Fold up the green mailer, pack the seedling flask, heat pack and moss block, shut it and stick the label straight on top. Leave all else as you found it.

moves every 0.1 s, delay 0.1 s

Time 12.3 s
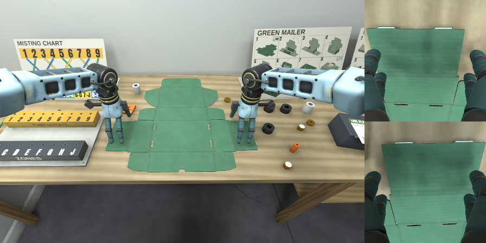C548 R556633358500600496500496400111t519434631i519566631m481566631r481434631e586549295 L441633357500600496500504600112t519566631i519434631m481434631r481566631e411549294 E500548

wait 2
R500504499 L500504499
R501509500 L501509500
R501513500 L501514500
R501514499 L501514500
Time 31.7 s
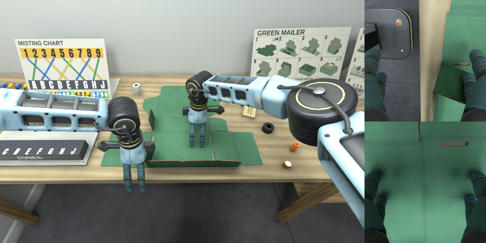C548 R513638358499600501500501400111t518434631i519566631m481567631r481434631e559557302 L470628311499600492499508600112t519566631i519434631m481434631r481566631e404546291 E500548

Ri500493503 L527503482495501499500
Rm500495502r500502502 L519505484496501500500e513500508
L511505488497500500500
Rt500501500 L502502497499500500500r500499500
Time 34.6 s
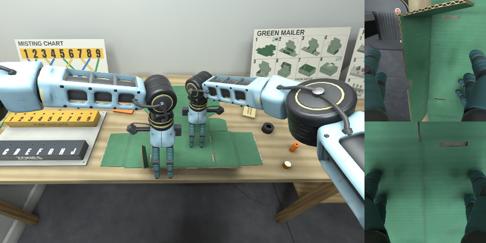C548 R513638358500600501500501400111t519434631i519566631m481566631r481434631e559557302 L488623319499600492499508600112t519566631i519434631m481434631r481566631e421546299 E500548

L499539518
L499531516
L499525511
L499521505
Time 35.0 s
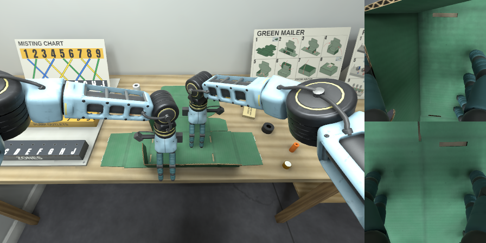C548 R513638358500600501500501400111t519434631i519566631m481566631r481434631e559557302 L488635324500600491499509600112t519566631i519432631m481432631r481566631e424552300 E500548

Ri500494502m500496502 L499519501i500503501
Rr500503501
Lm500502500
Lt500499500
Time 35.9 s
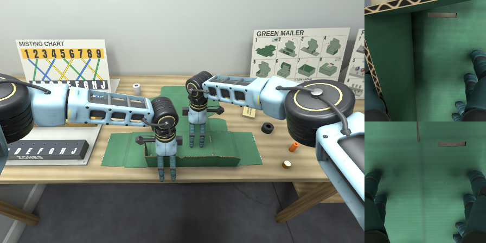C548 R513638358500600501500501400111t519434631i519565632m481565632r481434631e559558303 L488638325500600496499504600112t519567631i519435631m481435631r481567631e424553301 E500548

R505486498 Li500500499m500499500
R512469495502500499500m500499500
R521455489500500500500i500501500m500501500r500498500e533462496 Li500499500
R528449482498499500500t500499500i500503499m500502499 Li500499500
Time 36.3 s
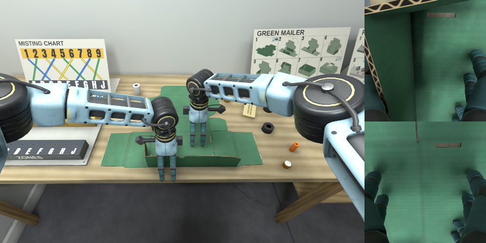C548 R515632357500600503500503400111t519435631i519562633m481563633r481437631e565550302 L488638325500600497499503600112t519566631i519435631m481434631r481566631e424552300 E500548

R532454473497499500500m500503499 Li500499500
R535463463m500502499 Lt499499501
R536473453i500502499
R537479447
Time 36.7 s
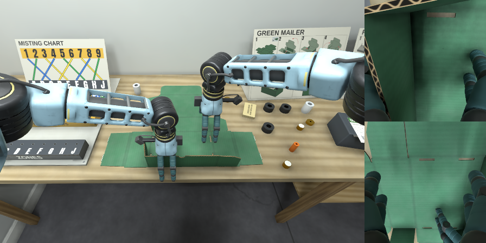C548 R525617347500600501501501400111t519434631i519565632m481566632r481434631e582538297 L488638325500600497499503600112t519566631i519434631m481434631r481566631e423552300 E500548

R533485443
R527492440497500500500
R522497437 Lt499499500
R519500435496500499500e533493472
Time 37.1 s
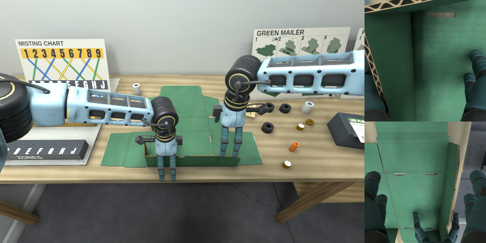C548 R536612328500600501501501400111t519434631i519566631m481566631r481434631e598533286 L488638325500600497498503600112t519566631i519434631m481434631r481566631e423552300 E500548

R518501435
R517502435496500499500
R516510445
R515524460e522523484
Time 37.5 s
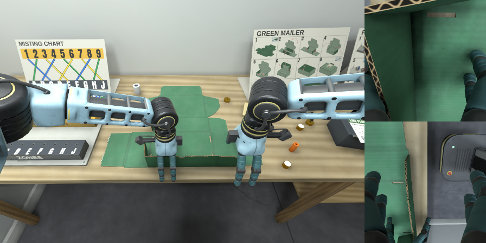C548 R542613304500600499500499400111t519434631i519566631m481566631r481434631e608533277 L488638325500600497498503600112t519566631i519434631m481434631r481566631e423552301 E500548

R513536480499500500500e516533493
R510543496500500500500e509534501 Li500500501
R506539511501500500500 Lr500499500
R503529523 Lt499498501
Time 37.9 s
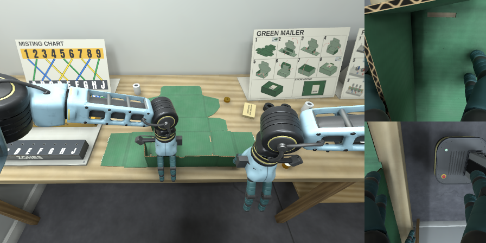C548 R546626299500600499500498400111t519434631i519566631m481566631r481434631e612543276 L488638325500600497498503600112t519566631i519433631m481434631r481566631e423552300 E500548

R497517533502500500500 Li500501500
R490508538
R481502536501500500500r500499499
R473500531499500500500
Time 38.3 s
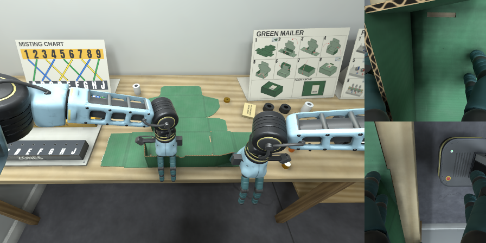C548 R544630309500600500501500400111t519434631i519566631m481566631r481436632e607545282 L488638325500600497498503600112t519566631i519434631m481434631r481566631e423552301 E500548

R466498523498500500500r500497498
R462498513497500501500r500496498
R461497503497500501500r500496498e469497521
R462498493497500501500r500496499
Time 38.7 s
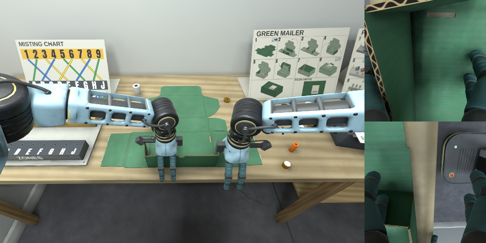C548 R533629316500600497500497400111t519434631i519566631m481566631r481435631e596545291 L488638325500600497498503600112t519566631i519434631m481434631r481566631e424552300 E500548

R467498486 Lr500500501
R474499483498500500500
R483500485498499500500
R490500489r500501501
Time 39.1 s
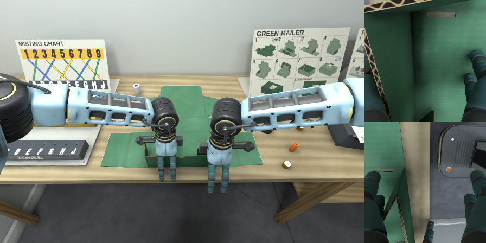C548 R523629311500600494500494400111t519434631i519566631m481566631r481431630e590544294 L488638325500600497498503600112t518566631i519434631m481434631r481566631e424552300 E500548

R500501499r500502501 L498510500494501500500t500498501
R511501511501500500500r500503501
R525502519502500500500r500503501 Li500499500
R538503521504500500500r500503501
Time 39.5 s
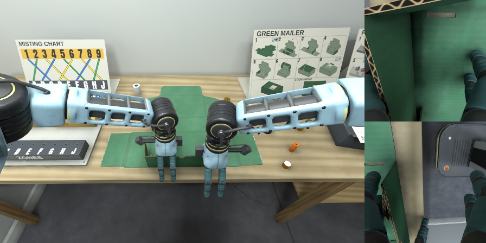C548 R525629312500600494501494400111t519434631i519566631m481566631r481433631e591544294 L488638325500600497499503600112t519566631i519434631m481434631r481566631e423552300 E500548

R543500515504500500500
R540494507504500500500
R529491501503500500500 Li500501500
R516493499
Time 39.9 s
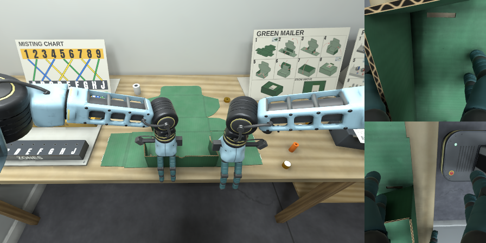C548 R536628315500600499501499400111t519434631i519566631m481566631r481434631e602544286 L488638325500600497499503600112t519566631i519433631m481434631r481566631e423552300 E500548

Lr500499500
R501500501
hold
hold
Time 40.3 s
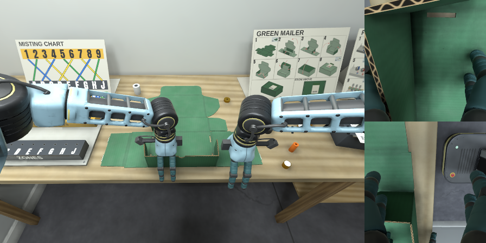C548 R539626315500600500501500400111t519434631i519566631m481566631r481434631e603543285 L488638325500600497499503600112t519566631i519434631m481434631r481566631e423552300 E500548

Lm500501500
hold
R500502503
R500502504 Lt499498501
hold
Lm500499500
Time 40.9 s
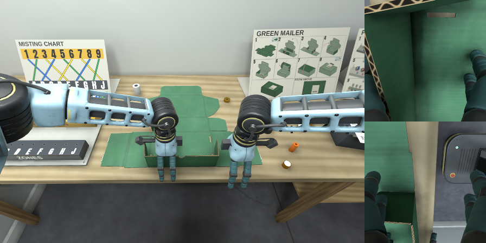C548 R539627315500600499501499400111t519434631i519566631m481566631r481434631e603544285 L488638325500600497499503600112t519566631i519434631m481435631r481566631e423552300 E500548

hold
hold
R500493501t500512500i500488500m500488500r500512500
R500484502
R500473504500502500500t500510499i500488499r500511499
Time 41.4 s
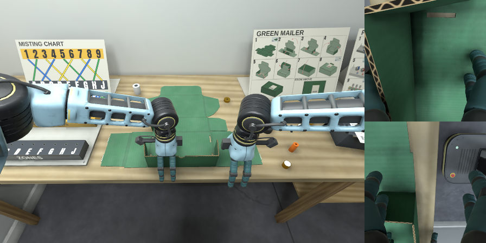C548 R539625316500600500501500400100t519443632i519559632m481558632r481442632e603543285 L488638325500600497499503600112t519566631i519434631m481434631r481566631e423552300 E500548

R500467507499505501500t500509499i500490499m500491499r500510499e502485494
R501471513498510502500t500511499i500489499m500490499r500511499
R501480520496515503500t500512495i500487493m500490498r500512494
R501491525495520504500t500513488i500486488m500489491r500513488 Lt500497501
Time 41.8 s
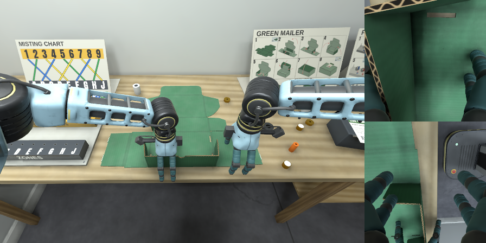C548 R540614320497600497488497401070t519457629i519544628m481546630r481456629e604539283 L488638325500600497499503600112t518566631i519434631m481434631r481566631e423552301 E500548

R501497528494522505500t500517483i500482483m500486486r500517483
R502500528494523505500t500514485i500486485m500484483r500514485
R502501528495523506500t500510489i500489489m500487486r500511488
R502501528495523505500t500507494i500492493m500490490r500508493
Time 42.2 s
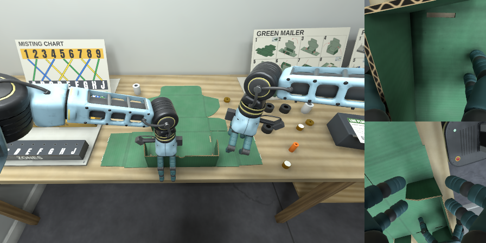C548 R540614329490599492463489408037t519473611i519527612m481529614r481473612e602541285 L488638325500600497499503600112t519566631i519434631m481434631r481566631e423552300 E500548

R502501528495523505500t500502497i500498497m500493494r500502497
R503501529495523505500t500503499i500498498m500498498r500502498 Lm500501501
R503501529495523505500i500498499m500498498r500502499
R502501529496523505500t500502499
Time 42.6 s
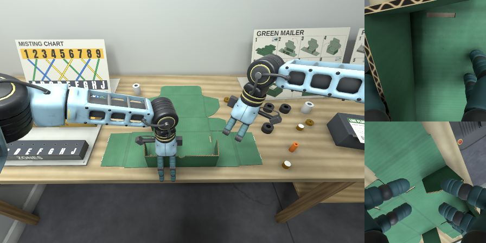C548 R541614338481598490441480422031t519477609i519524609m481525610r481475610e600543288 L488638325500600497499503600112t519566631i519434631m481434632r481566631e423552300 E500548

R502501528496523505500t500505497i500493496m500493496r500507496 Lm500501500
R502503528495523505500t500500499i500499500m500499500r500501500 Lt499498501
R502506528495523505500t500499501
R502513528495523505500m500502501r500498501
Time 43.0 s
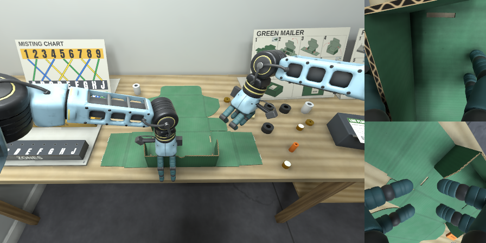C548 R542615346474596490425473439027t519478608i519521608m481522609r481478609e597546290 L488638325500600497499503600112t519566631i519434631m481435632r481566631e423552300 E500548

R502519528496523505500t500499501 Lm500500499
R503525527495523505500i500501500 Lm500499499
R503529527495523505500
R502530527495523505500 Lr500500501
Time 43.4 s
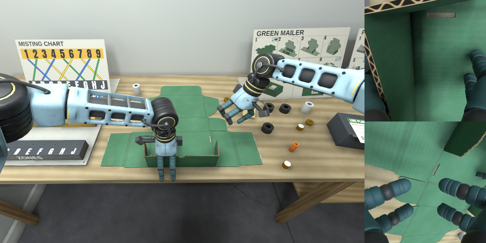C548 R542621355466594492414465463029t519477609i519523609m481523609r481477609e593551293 L488638325500600497499503600112t519566631i519434631m481434631r481566631e423552300 E500548

R502531527496523505500
R502530527496523505500
R502528525496521505500
R502523520497517504500
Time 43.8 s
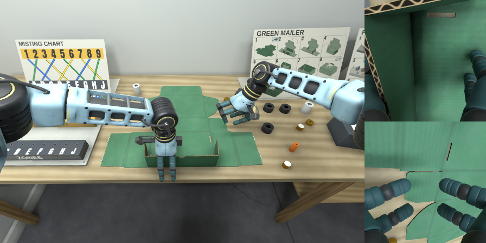C548 R543632365457590497410457491029t519477609i519523609m481523609r481477609e586559296 L488638325500600497499503600112t519566631i519434631m481434631r481566632e423552300 E500548

R501517515498512502500
R501510509500507501500
hold
hold
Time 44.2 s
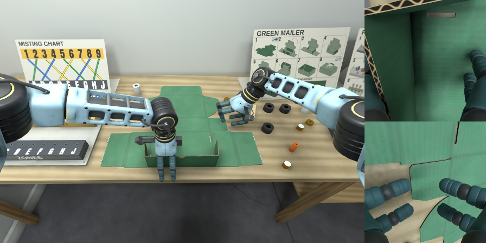C548 R543635368456590499410456499029t519477609i519523609m481523609r481477609e583563297 L488638325501600497499503600112t519566631i519434631m481434631r481566632e423552300 E500548

hold
R499507502 Lr500499500
R498514502
R495519502
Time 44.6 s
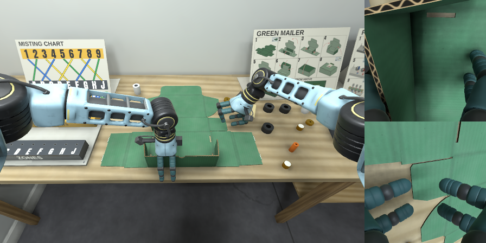C548 R543637368456590500410456499029t519477609i519523609m481523609r481477609e582564298 L488638325500600497499503600112t519566631i519434631m481434631r481566631e423552300 E500548

R494519502 Lr500499500
R491513502 Lm500500501
R490508501
R491504501
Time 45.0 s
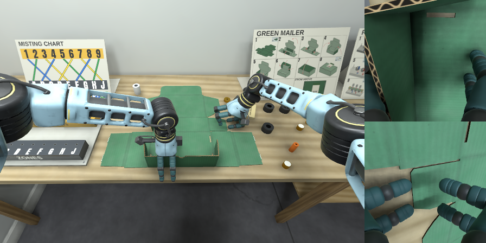C548 R540641369456590500410456499029t519478608i519523609m481523609r481478608e578567298 L488638325500600497499503600112t519566631i519434631m481434631r481566631e423552300 E500548

R493502501t500499501
R495499500499500500500t500499501r500499501
R495494500
R494488500t500500501r500500501
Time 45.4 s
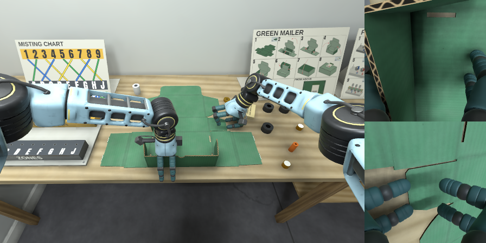C548 R540641369456590500410456499031t519476609i519523609m481523609r481476609e578566299 L488638325500600497498503600112t519566631i519434631m481434631r481566631e423552300 E500548

R492482500
R489477500t500502499i500498499m500498499r500503499
R484475500t500504498i500495498m500495498r500506497
R478475500 Lm500501500
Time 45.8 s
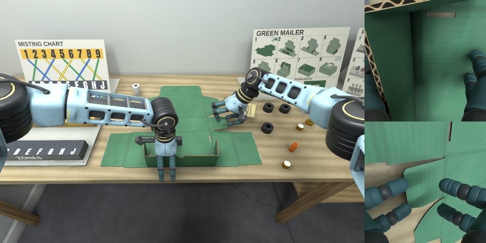C548 R537632369457590500410457499029t519475609i519521608m481521608r481475609e580562299 L487638325500600497498503600112t519566631i519434631m481434631r481566631e423552300 E500548

R473476500t500504498
R467481500
R463487499t500503500r500505499 Lm500500499
R461495500500500500500t500503500i500499499m500499499e481492506
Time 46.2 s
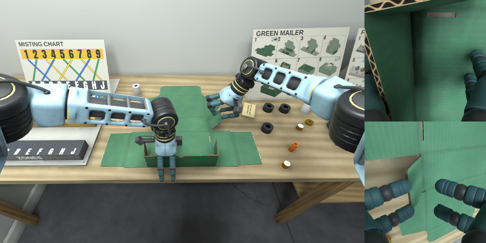C548 R529625369457590500410457499023t519479607i519518607m481518607r481480607e578558300 L487638325500600497498503600112t519566631i519434631m481435631r481566631e423552301 E500548

R461505500500500498500i500500499r500502500e476496506 Lr500499501
R464516500500500492500t500496502i500505502m500505502r500495502e468501506
R469526500500500487500t500493503r500493503 Lm500499500
R472534500500500482500t500490504r500492504 Lr500498501
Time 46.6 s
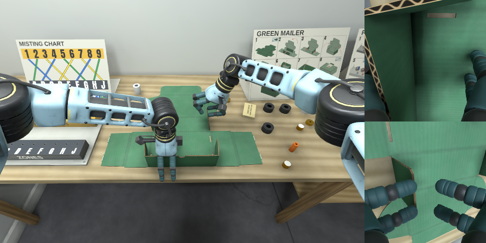C548 R518626369464593499407464499020t519485606i519521608m481521608r481479608e568556302 L488638325500600497499503600112t518567631i519434631m481434631r481567631e424552301 E500548

R476538500500500480500t500488504r500497501 Lt500496501
R478529502501500484500
R482523501501500488500t500499500r500501500 Lr500498501
R488517500501500493500t500502499 Lm500501501
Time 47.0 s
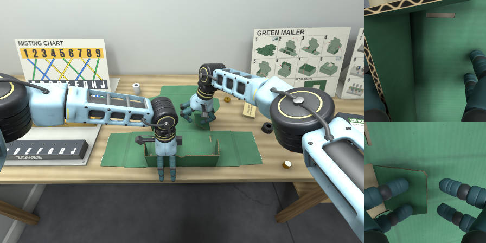C548 R511637368483599499401483499032t519474610i519523609m481523609r481476609e549563301 L488638325500600497499503600112t518566631i519434631m481433631r481566631e423552300 E500548

R492512500501500496500t500503499
R497508500 Lt500497502
R500503501
R505494501501500498500
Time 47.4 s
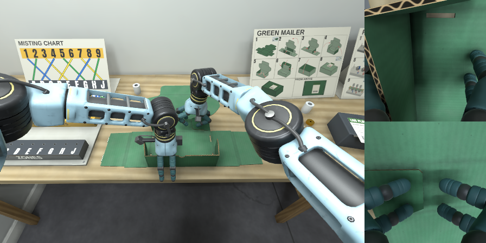C548 R509640368486599499401486499030t519477609i519523609m481523609r481477609e543567299 L488638325500600497499503600112t519566631i519434631m481434631r481566631e423552300 E500548

R512485501500500497500
R525479501500500496500
R536477501501500497500 Lr500498501
R540483500505501496500
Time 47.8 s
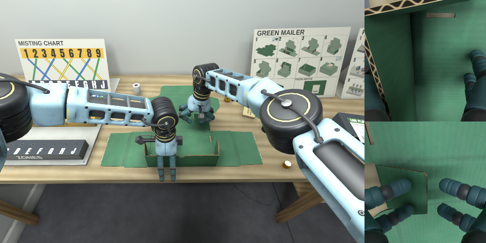C548 R518633368490599501401490499029t519477609i519523609m481523609r481477609e553559302 L488638325500600497499503600112t519566631i519434631m481434631r481566631e424552300 E500548

R537491498509501494500
R529498496512501492500
R521502495512500492500e529480496
R513502497509500495500e518489498 Lm500500499
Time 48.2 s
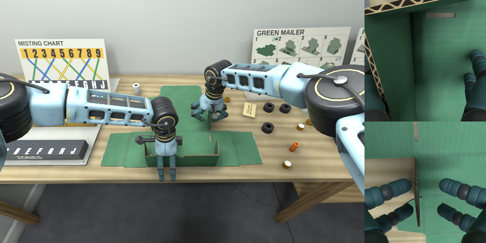C548 R526632368498599513400498499029t519477609i519523609m481523609r481477609e567549302 L488638325500600497499503600112t519566631i519434631m481434631r481566631e423552300 E500548

Re510497499
hold
hold
hold
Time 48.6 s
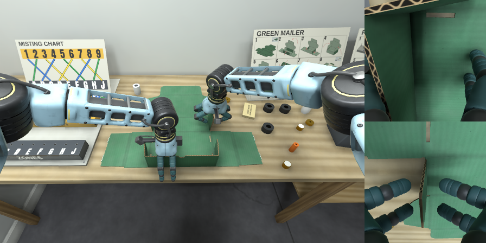C548 R528632367499599517400500499029t519477609i519523609m481523609r481477609e570548301 L488638325500600497499503600112t519566631i519434631m481434631r481566631e423552300 E500548

Rt500505506i500496503m500496503r500504503
R500501500t500506506 Lt499498501
Rt500506506i500496503m500496503r500504503 Lm500500501
Rt500505506i500496503m500493499r500507499
Rt500501506i500496503m500492498r500508498
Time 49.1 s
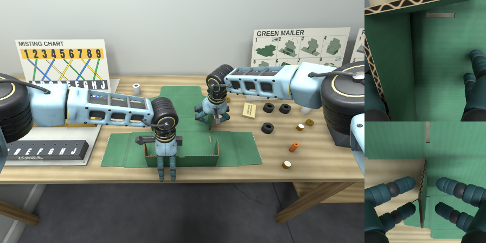C548 R528632367499599517400500499019t519483617i519519612m481519612r481481612e570548301 L488638325500600497499503600112t519566631i519434631m481434631r481566631e423552300 E500548

Rt500498506i500496502m500492497r500508497
Rt500495506i500495502m500493497r500508497
Rt500493505i500496502m500493497r500507497 Lt500498500
Rt500493506i500498503m500493498r500507498
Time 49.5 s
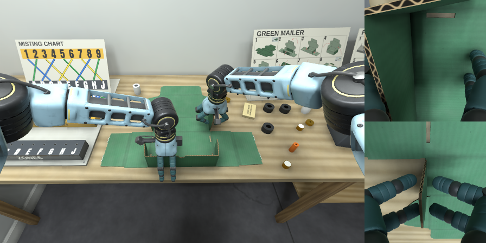C548 R528632367499599517400500499018t519480623i519515615m481511609r481489609e570548301 L488638325500600497499503600112t519566631i519434631m481434631r481566631e423552300 E500548

Rt500492505i500500503m500493498r500507498
Rt500492504i500501503m500494498r500507497
Rt500493503i500502503m500493497
R500501501i500503503 Lm500500499
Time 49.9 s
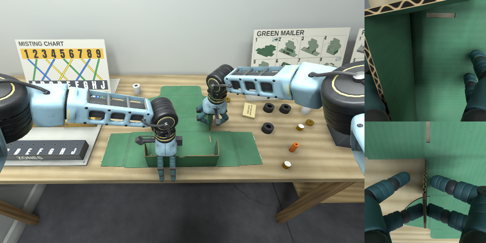C548 R528632367499599517400500499028t519470630i519515619m481507609r481493609e570548301 L488638325501600497499503600112t519566631i519434631m481434631r481566631e423552300 E500548

Ri500503503 Lt499498501
R500499498i500503503
R500496492499500500500i500503503r500507496
R500492485498500500500
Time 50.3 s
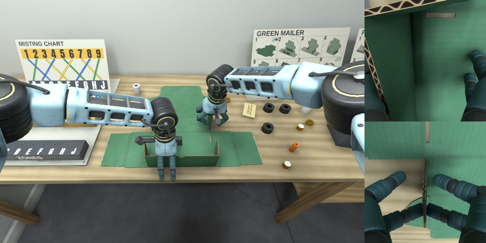C548 R528631366499599517400500499035t519468631i519518622m481507609r481493610e570548301 L488638325501600497499503600112t519566631i519434631m481434630r481566631e423552300 E500548

R500489476497500500500 Lm500500501
R501490470496500500500 Lt499498502
R501493466495500500500
R501498465495500500500
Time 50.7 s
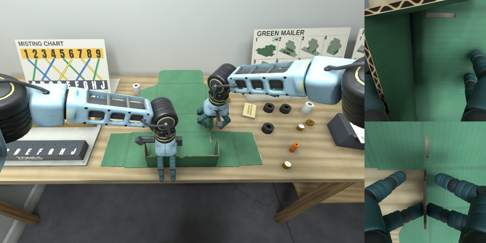C548 R528628358499599514400500499035t519468631i519519623m481507610r481493610e576542299 L488638325500600497499503600112t518566631i519434631m481434631r481566631e423552300 E500548

R500503465495500500500 Lr500498500
R500508466495500500500
R500513467495500500500
R500516471 Lt500498500
